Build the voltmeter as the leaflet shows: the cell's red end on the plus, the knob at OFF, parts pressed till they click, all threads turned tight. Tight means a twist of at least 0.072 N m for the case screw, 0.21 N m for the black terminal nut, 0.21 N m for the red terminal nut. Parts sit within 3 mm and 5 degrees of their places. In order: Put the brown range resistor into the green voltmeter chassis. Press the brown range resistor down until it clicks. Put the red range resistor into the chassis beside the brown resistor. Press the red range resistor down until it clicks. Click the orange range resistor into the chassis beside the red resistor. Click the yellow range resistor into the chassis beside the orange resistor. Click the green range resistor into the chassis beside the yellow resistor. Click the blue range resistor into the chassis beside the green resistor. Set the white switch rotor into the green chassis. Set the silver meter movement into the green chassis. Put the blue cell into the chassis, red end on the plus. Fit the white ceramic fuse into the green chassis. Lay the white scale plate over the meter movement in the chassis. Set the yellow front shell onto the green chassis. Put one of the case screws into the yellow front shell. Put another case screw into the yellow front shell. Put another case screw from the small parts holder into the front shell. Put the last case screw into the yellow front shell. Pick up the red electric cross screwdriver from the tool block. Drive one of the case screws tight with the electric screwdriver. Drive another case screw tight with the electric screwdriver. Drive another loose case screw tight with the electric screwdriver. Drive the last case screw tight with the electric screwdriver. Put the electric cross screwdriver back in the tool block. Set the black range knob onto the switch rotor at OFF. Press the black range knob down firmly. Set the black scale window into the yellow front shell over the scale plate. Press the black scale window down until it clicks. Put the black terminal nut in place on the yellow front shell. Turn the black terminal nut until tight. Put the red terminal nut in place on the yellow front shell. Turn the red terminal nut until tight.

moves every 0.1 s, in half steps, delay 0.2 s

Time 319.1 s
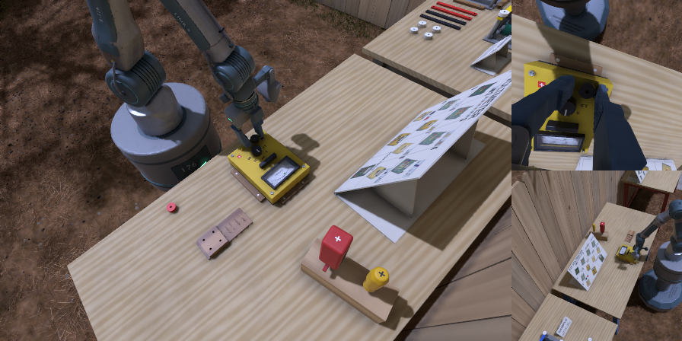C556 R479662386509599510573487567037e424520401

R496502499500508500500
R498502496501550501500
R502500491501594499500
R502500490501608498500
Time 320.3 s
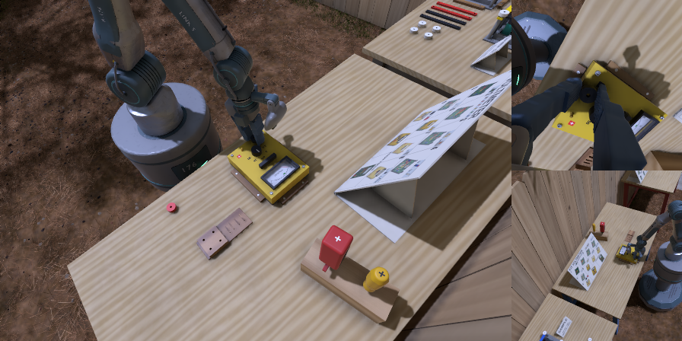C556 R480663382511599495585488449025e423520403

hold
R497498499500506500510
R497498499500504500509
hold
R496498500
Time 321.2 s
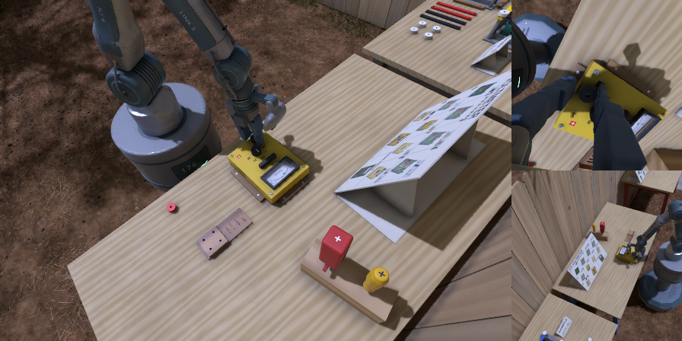C556 R480663382511599494584488447035e423520403

hold
R496498500
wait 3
R498496501
R500494500
R500488500
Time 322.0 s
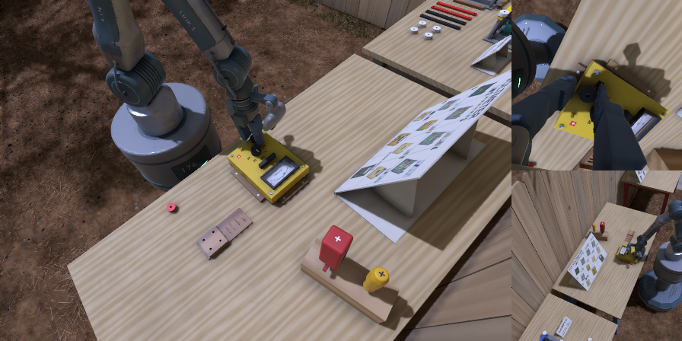C556 R480663382511599494584488447035e423520403

R499482498
R496466498
R492456491500496500500
R476466463500478500500
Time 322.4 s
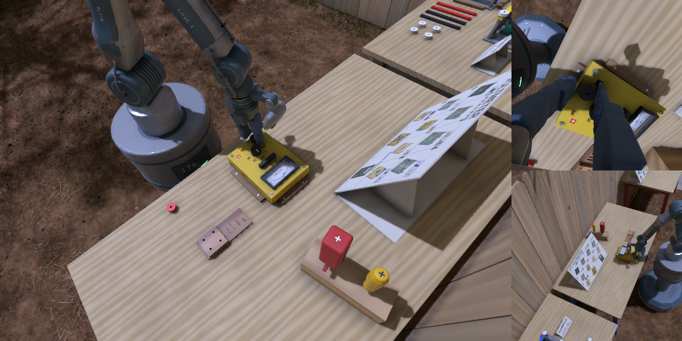C556 R480659382511599495584488447035e419519404

R460488435500458500500
R449504427500448500500
R446508429498444501500
R443510436496440501500
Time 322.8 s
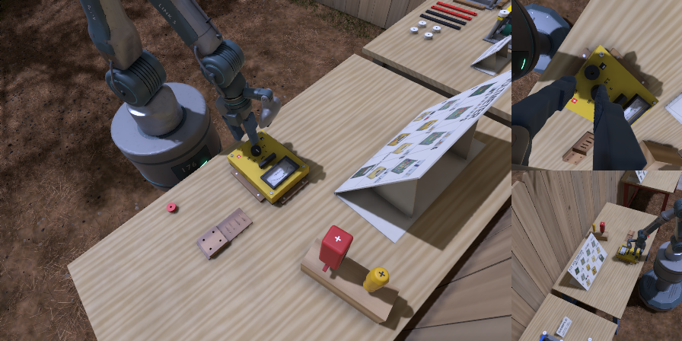C556 R474655372512599498593488466035e413518402

R440512440496438501509
R434512445496434500500
R430512447498428502500
R422514447497424504500
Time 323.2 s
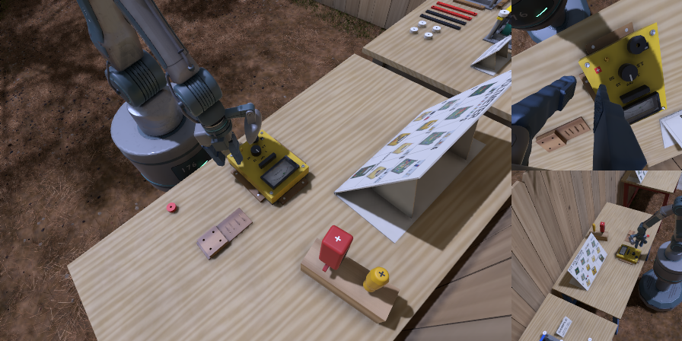C556 R460658357513599504598486517037e412518396

R413516450497420503500
R402516455496418503500
R394516459496416502500
R389518467497422503500
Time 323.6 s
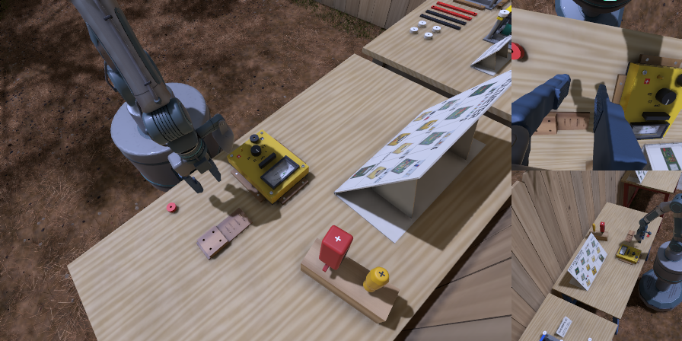C556 R445661347510599509576486564044e410519388

R392518475498432504500
R415518486499450503500
R444520494499470503500
R472512498499486504500
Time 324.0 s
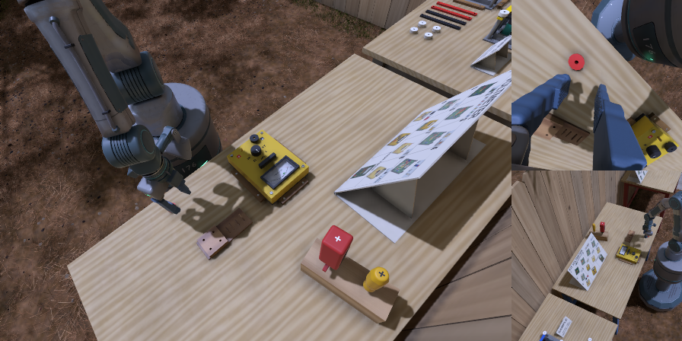C556 R420665340506599512528486595044e404521381

R490504501
hold
hold
hold
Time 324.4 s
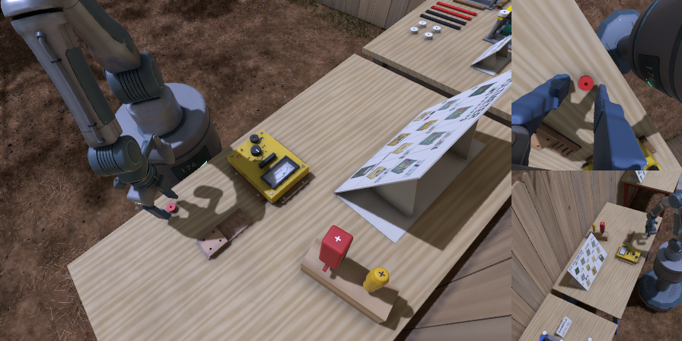C556 R417667339504599513522487597044e404522379

hold
R501498504
R503498503
hold
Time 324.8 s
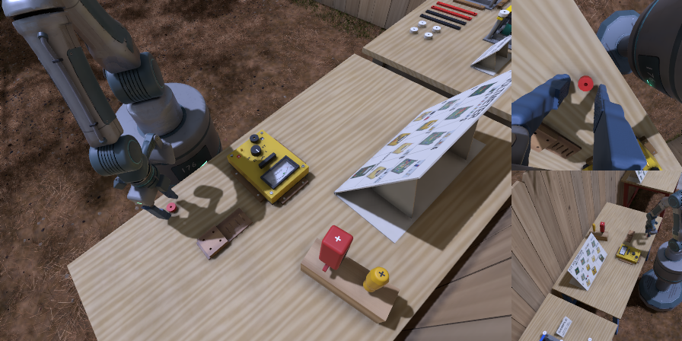C556 R417667339503599512523487597044e404522379

hold
hold
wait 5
R498508499498498500500
R495520497
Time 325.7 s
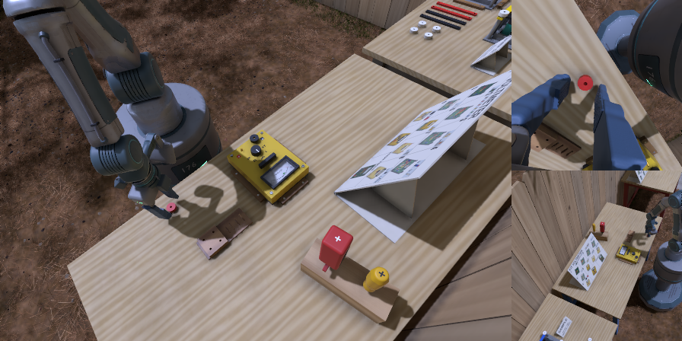C556 R417667340503599512523487597044e404522379

R496518499
R498512500
R500514502
R500520502
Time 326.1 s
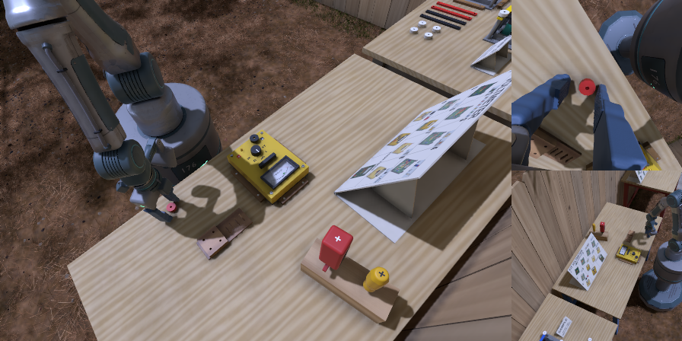C556 R416671339503599512522488597044e405523375

R500514502
hold
R501502504
hold
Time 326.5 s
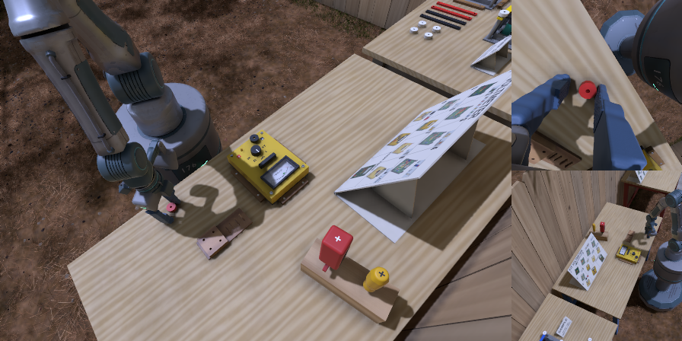C556 R416674339503599511522488597044e405524373

hold
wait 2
R498498502500500500475
hold
hold
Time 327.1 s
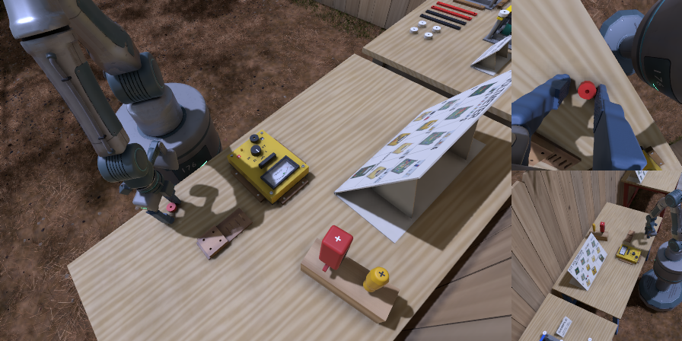C556 R416674339503599512522488597040e406524372

hold
hold
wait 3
R510484508500498500500
R525470519500494500500
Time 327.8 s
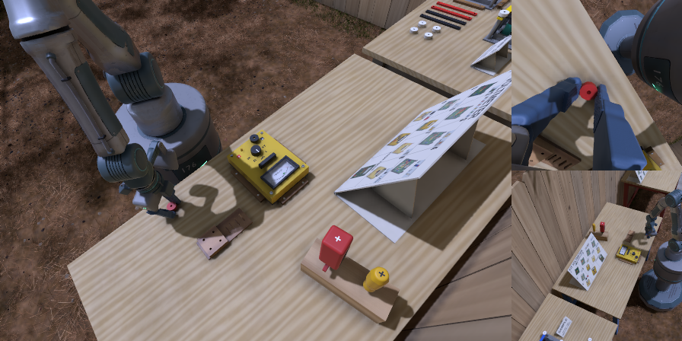C556 R416674339503599512522488597027e405524372

R547464539500488500500
R567468556500482500500
R579470567500476500500
R584472569502474498500
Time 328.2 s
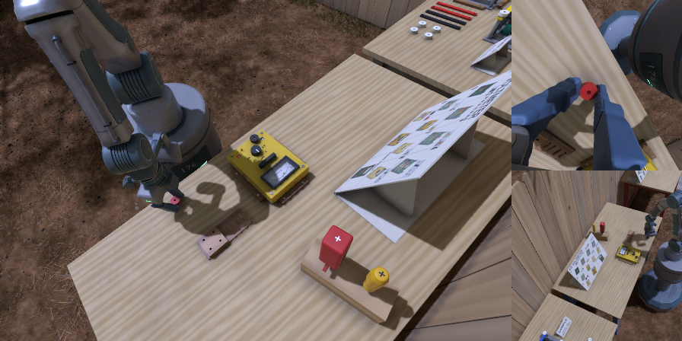C556 R426668346501599511513489598027e408521383

R586472571504472498500
R587472571504472496500
R587470572502472496500
R585472570502472498500
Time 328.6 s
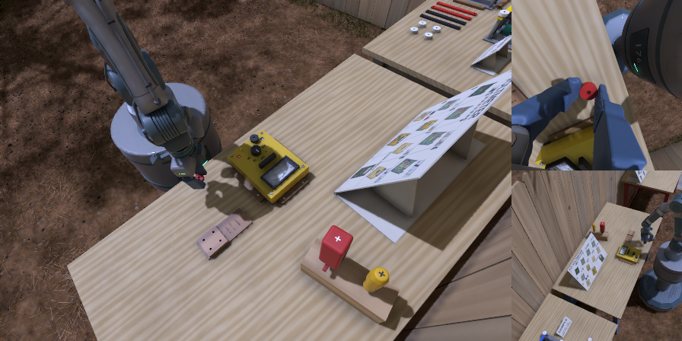C556 R442662359498599511495489599027e412518394

R582474569504474499500
R576480563505480497500
R554498543503486497500
R529514524
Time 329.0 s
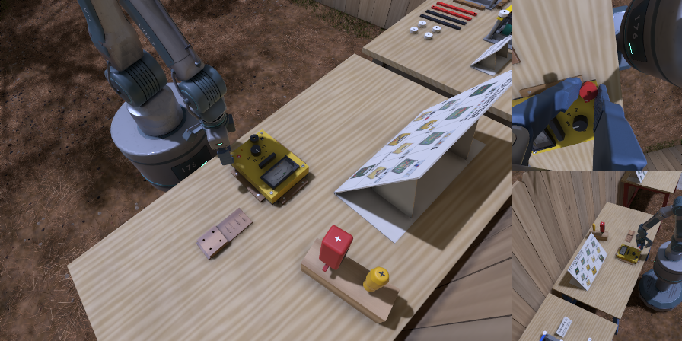C556 R460657374496599511476488596027e415518400

R512514510502498499500
hold
hold
hold
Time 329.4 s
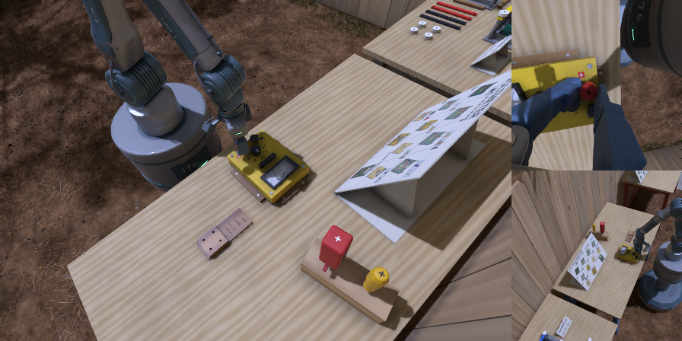C556 R466659378496599512471487595027e419519399

hold
hold
R498498499
hold
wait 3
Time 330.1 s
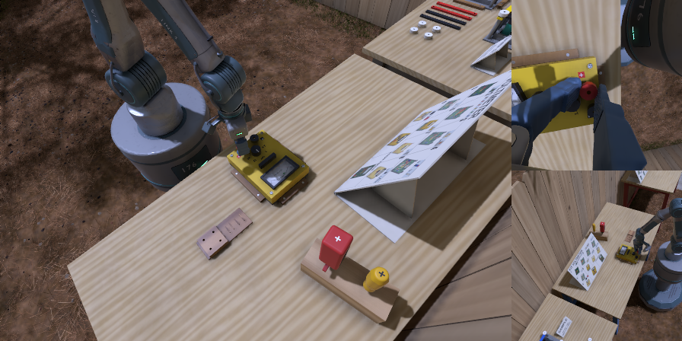C556 R466659378496599512471487595027e419519399

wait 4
R495500503
R494504505498500501500
R497508503
R499510504499500502500
R498510501
R498510499
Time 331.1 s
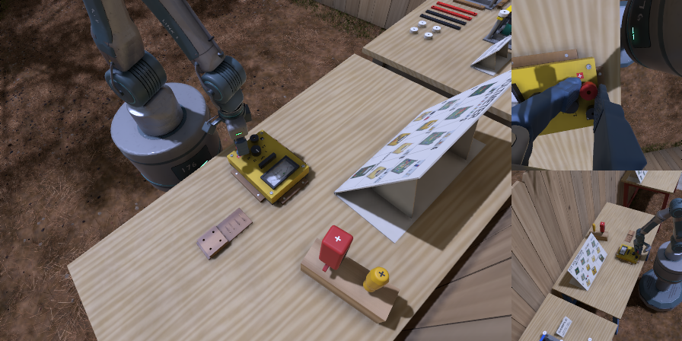C556 R466661379495599511471488595027e421519399

R498506499
hold
hold
R502502501501548498500
